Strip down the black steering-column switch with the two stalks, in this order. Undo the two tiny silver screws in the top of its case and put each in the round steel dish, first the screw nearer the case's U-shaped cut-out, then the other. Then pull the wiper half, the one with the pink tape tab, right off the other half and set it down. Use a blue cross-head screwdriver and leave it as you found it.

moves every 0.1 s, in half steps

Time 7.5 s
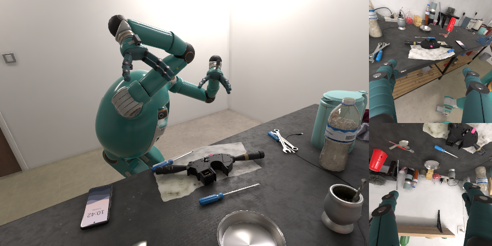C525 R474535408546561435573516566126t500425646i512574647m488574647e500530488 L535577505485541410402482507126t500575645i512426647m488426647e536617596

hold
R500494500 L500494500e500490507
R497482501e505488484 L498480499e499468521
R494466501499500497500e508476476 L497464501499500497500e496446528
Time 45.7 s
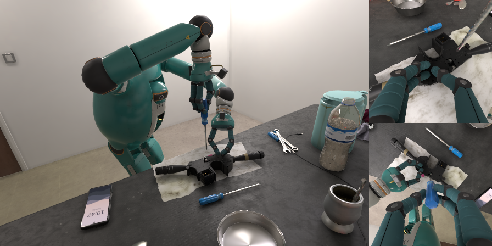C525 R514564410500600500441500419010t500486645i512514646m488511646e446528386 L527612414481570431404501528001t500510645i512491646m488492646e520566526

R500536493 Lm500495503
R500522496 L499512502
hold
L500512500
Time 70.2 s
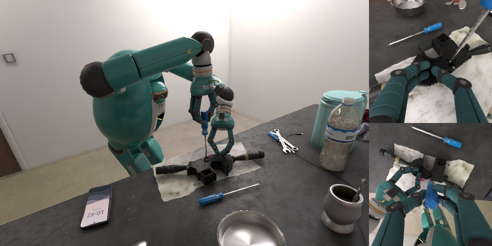C525 R514574409499600500421499439010t500486644i512514646m488511646e445530385 L527612414481570431404501528002t500510645i512491646m488491646e520565526

R501508498500504500500
hold
hold
R501508498500480500500i500479490m500484493
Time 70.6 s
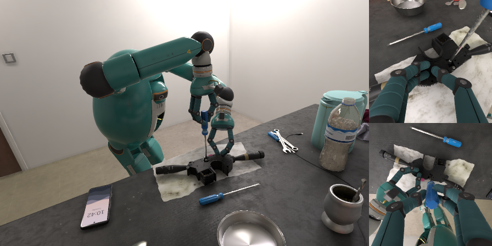C525 R514574409500600500422500438010t500486644i512514646m488511646e445530385 L526612414481570431404501528002t500510645i512491646m488491646e520565526

R501506498500442500500
R501506498499416502500
R501508498499410502500
R501508498502408501500
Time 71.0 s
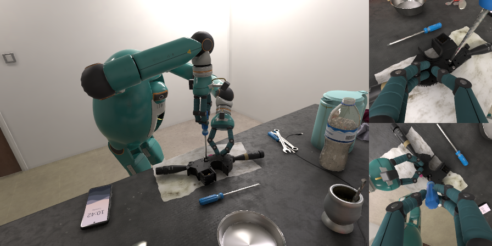C525 R514574409500600499469499405009t500486644i512514646m488511646e445531385 L526612414481570431404501528002t500510645i512491646m488491646e520565526

R501506498502406501500
R501506498500406500500
R501508498500406500500
R501506498499406502500
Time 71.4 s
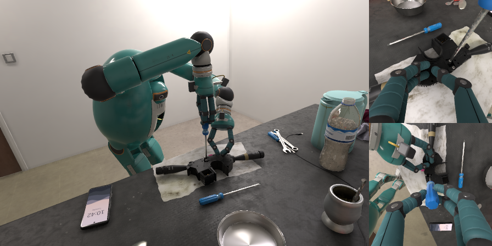C525 R514574409500600500527500404009t500486644i512514646m488511646e445532385 L527612414481570431404501528002t500510645i512491646m488491646e520565526

R501508498501406503500
R501508498501406503500
R501508498502406501500
R501506498500406500500 Lm500495503
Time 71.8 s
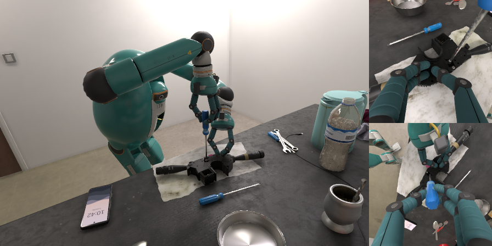C525 R514574409500600500586500450009t500486644i512514646m488511646e446534385 L526612414481570431404501528002t500510645i512491646m488490646e520565526

R499506497500406500500
R501508498501406503500
R501508498501406503500
R501506498499404502500
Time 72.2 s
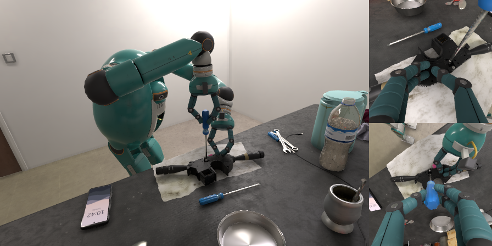C525 R514574409500600500600500507009t500486644i512514646m488511646e446535385 L527612414481570431404501528002t500510645i512491646m488491647e520565526

R500508500500406500500 L500514500
R500508500502406501500
R499506497501406503500 L500512500
R501508498499406502500
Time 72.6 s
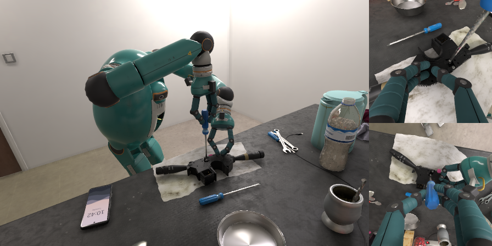C525 R514574409500600500573500568009t500486644i512514646m488511646e446537385 L527612414481570431404501528002t500510645i512491646m488491647e520565526

R501508498499406502500 L500514500
R499508497499406502500 Lm500495502
R499508497501406503500
R501506498501406503500 L500512500
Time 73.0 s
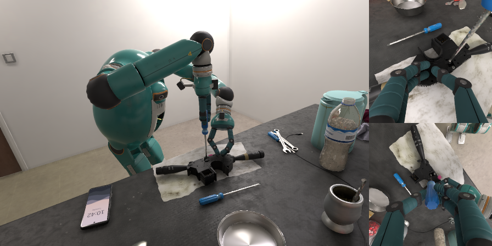C525 R514574409500600500506500600009t500486644i512514645m488511646e447538385 L527612414481570431404501528002t500510645i512491646m488490647e520565526

R501508498500406500500
R501508498500406500500
R501508498499406502500
R501508498499406502500
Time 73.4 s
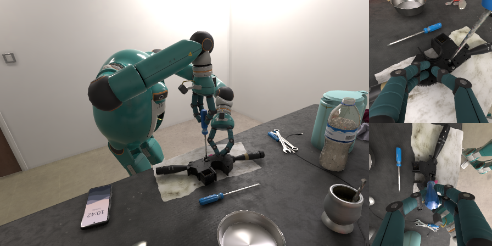C525 R514574409500600500442500581009t500486644i512514645m488511646e447540385 L526612414481570431404501528002t500510645i512491646m488490647e520565526

R501506498499406502500 Lm500496502
R501508498499406502500
R501508498500406500500
R501508498502406501500
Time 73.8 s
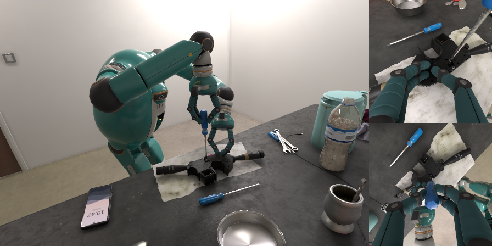C525 R514574409500600500404500527009t500486644i512514645m488511646e448541385 L527612414481570431404501528002t500510645i512491646m488490647e520565526

R501508498499406502500
R501508498499412502500 L500514500
R501508498500444500500 Lm500497501
R501508498500478500500
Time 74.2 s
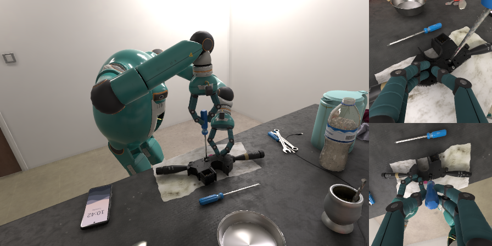C525 R514574409500600500402500478009t500486644i512514645m488511646e448542385 L527612414481570431404501528002t500510645i512491646m488490647e520565526

hold
R501508498 Lm500497502
hold
R501504498
R501502498500504500500e496484500
R501500498500540500500e488464500 Lm500497502
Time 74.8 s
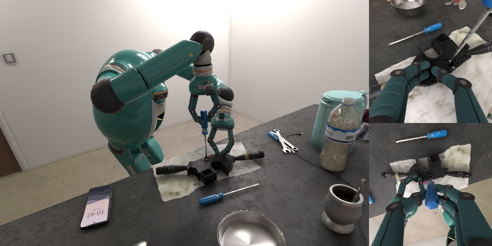C525 R514573409500600500402499479009t500486644i512514646m488511646e448541385 L527612414481570431404501528002t500510645i512491646m488491646e520566526

R501500498500580500500e490466501
R499502497500600500500
R502502497501604498500 L500512500
R501502498498602499500
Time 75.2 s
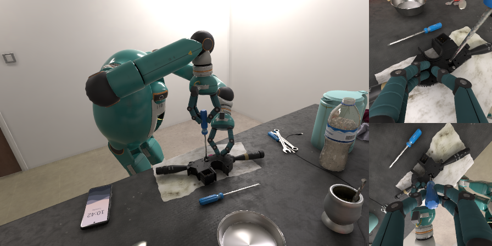C525 R514573409500600500411500545010t500486644i512514646m488511646e446536385 L527612414481570431404501528002t500510645i512491646m488491646e520565526

R501502498500604500500
R501502498500604500500e497490501
R501502498500606500500
R501502498500604500500
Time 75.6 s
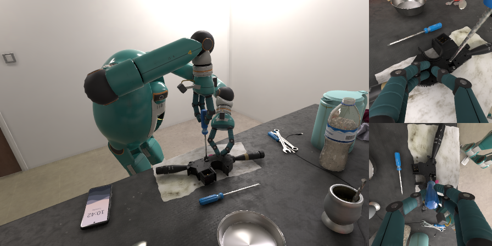C525 R514573409499600500468500595010t500486644i512514646m488511646e446535385 L527612414481570431404501528002t500510645i512491646m488491646e520565526

R501502498500604500500
R501502498500606500500
R500502500500604500500
R500502500500604500500e497490501
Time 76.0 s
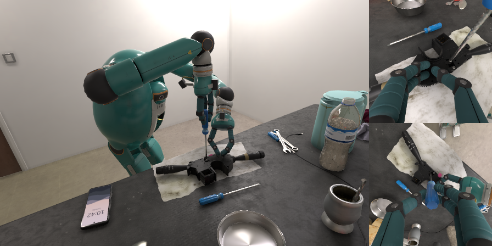C525 R514573409500600500544500590010t500486644i512514646m488511646e446534385 L527612414481570431404501528002t500510645i512491646m488491646e520565526

R501502498500604500500
R501502498500604500500
R501500498500604500500
R501502498500604500500
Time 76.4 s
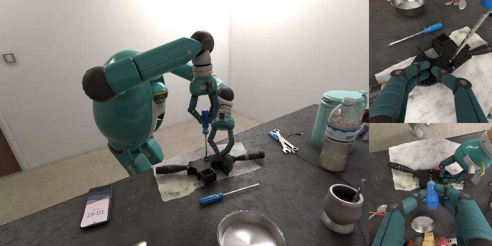C525 R514573409500600500594500533010t500486644i512514646m488511646e445533385 L527612414481570431404501528002t500510645i512491646m488491646e520566526

R501502498500604500500
R501502498500604500500e499490502
R501502498500604500500
R500500500500604500500
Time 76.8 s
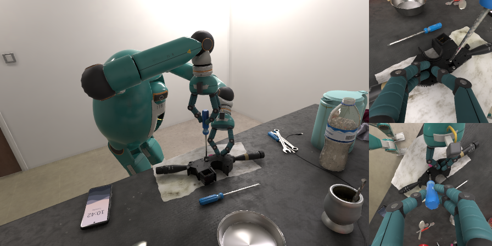C525 R514573409500600500594500466010t500486644i512514646m488511646e445532385 L527612414481570431404501528002t500510645i512491646m488491646e520566526

R500502500500604500500
R501502498500606500500 L499512502m500496502
R501500498500604500500 Lm500495503
R501502498500604500500
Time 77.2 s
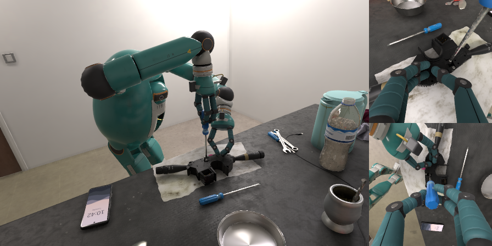C525 R514573409499600500534500406010t500486644i512514646m488511646e445531385 L527612414481570431404501528002t500510645i512491646m488491647e520566526

R501502498500604500500e499490502
R501502498498604499500
R501500498498606499500 L500514500
R501500498500604500500
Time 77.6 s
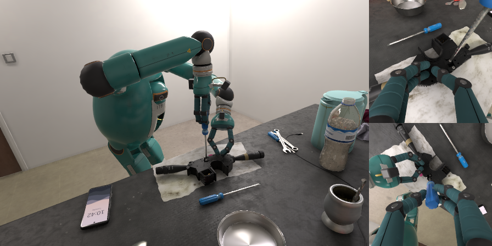C525 R514573409499600500458499409010t500486644i512514646m488511646e445530385 L527612414481570431404501528002t500510645i512491646m488491647e520566526

R501502498500596500500
R501504498500562500500 L500512500m500495502
R501506498
R501506498500504500500
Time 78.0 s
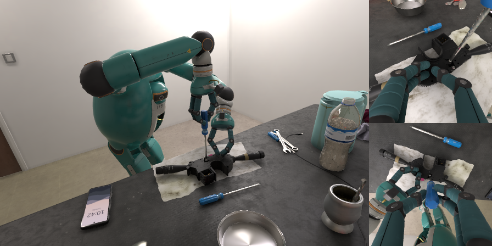C525 R514574409499600500421499438010t500486644i512514646m488511646e445530385 L527612414481570431404501528002t500510645i512491646m488491647e520566526

hold
hold
R501506498500478500500
R501508498500442500500
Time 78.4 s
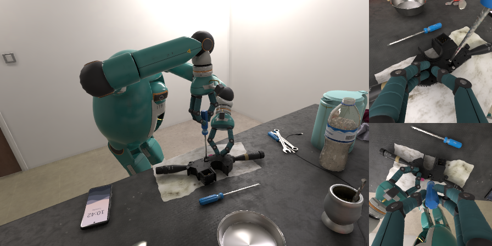C525 R514574409499600500425500434010t500486644i512514646m488511646e445530385 L527612414481570431404501528002t500510645i512491646m488491647e520566526

R501508498500418500500
R501508498499410502500
R501508498499408502500
R501508498502406501500 Lm500496501
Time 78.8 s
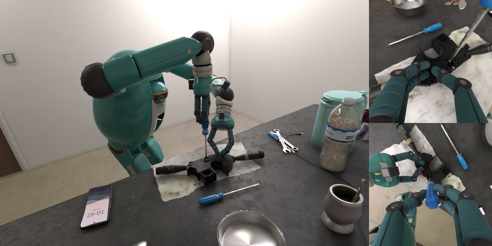C525 R514574409500600499478499402009t500486644i512514646m488511646e445531385 L526612414481570431404501528002t500510645i512491646m488491647e520566526

R500508500502406501500
R500508500500406500500
R500508500500406500500
R501508498501406503500 Lm500496502
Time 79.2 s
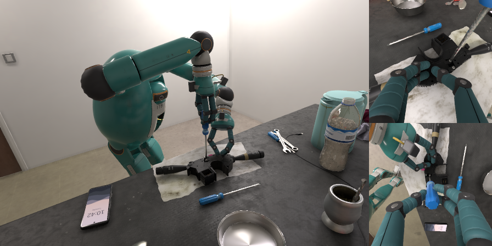C525 R514574409500600500536500407009t500486644i512514646m488511646e445532385 L526612414481570431404501528002t500510645i512491646m488490646e520566526

R501508498501406503500 L502512501
R503506499499406502500
R502506501500406500500
R500508500502406501500 Lm500496503
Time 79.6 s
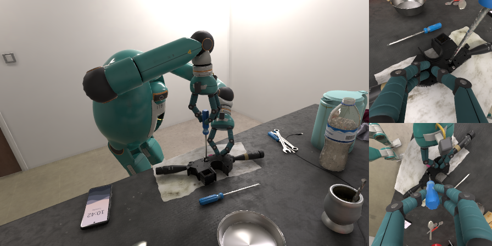C525 R514573409500600500591500458009t500486644i512514646m488511646e446534385 L526612414481570431404501528002t500510645i512491646m488491646e520566526

R499508497501406503500
R501508498499406502500
R500508500500406500500 L500514500
R500508500501406503500
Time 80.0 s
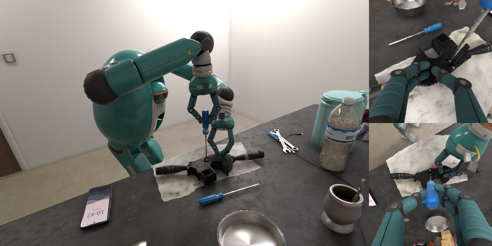C525 R514573409500600499599500516009t500486644i512514645m488511646e446535385 L527612414481570431404501528002t500510645i512491646m488491647e520566526

R501508498501406503500
R503508499501406503500 L502512501
R501508498499406502500
R501508498500406500500
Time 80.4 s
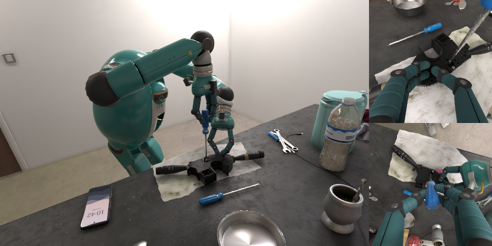C525 R514573409500600500560500580009t500486644i512514645m488511646e447537385 L527612414481570431404501528002t500510645i512491646m488491647e520566526

R498508499501406503500 Lm500495502
R500508500501406503500
R501508498499406502500
R501508498499406502500
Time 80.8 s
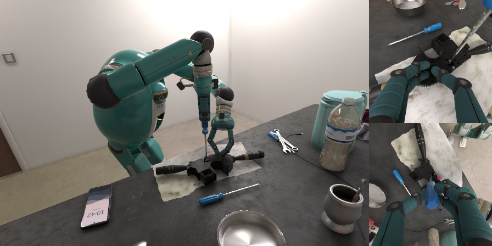C525 R514573409500600500496500600009t500486644i512514645m488511646e447538385 L527612414481570431404501528002t500510645i512491646m488491647e520566526

R501508498499408502500
R501508498501406503500
R501508498502406501500
R501508498500406500500
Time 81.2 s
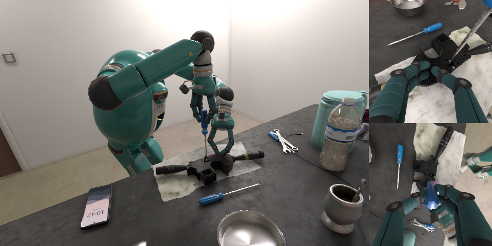C525 R514573409499600500442500581009t500486644i512514645m488511646e448539385 L526612414481570431404501528002t500510645i512491646m488491647e520566526

R501508498499406502500
R500508500499406502500
R501508498500406500500
R501508498500406500500 L500512500
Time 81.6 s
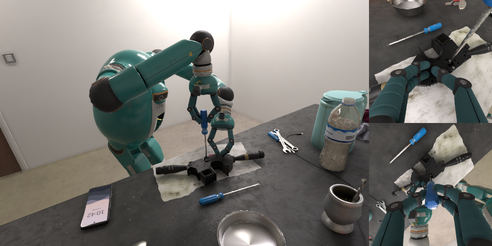C525 R514573409500600500402500518009t500486644i512514645m488511646e448541385 L527612414481570431404501528002t500510645i512491646m488491647e520566526

R501510498499414502500
R501510498499444502500
hold
hold
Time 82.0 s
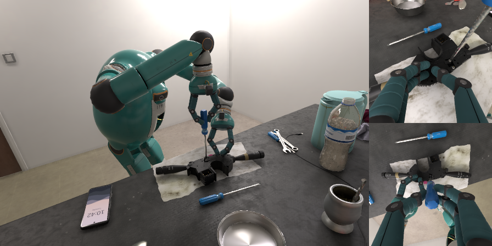C525 R514573409500600499402500478009t500486644i512514645m488511646e448542385 L526612414481570431404501528002t500510645i512491646m488490647e520566526

hold
R502506501e497494501
R502502501500504500500e493482500
R501502498500540500500e488468500 Lm500496501
